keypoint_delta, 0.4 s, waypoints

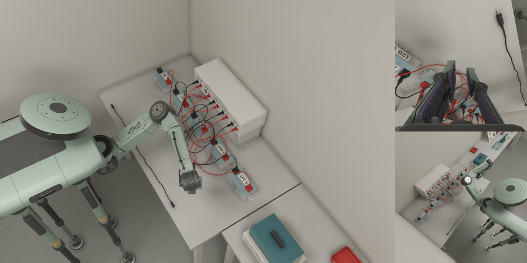R -23 1493 742, 3 92 39, -100 1 3, 19. Base. Camera 1669, 0 82 57, 100 0 0

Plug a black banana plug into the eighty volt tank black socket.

R428506530489519433494519403 B500500500
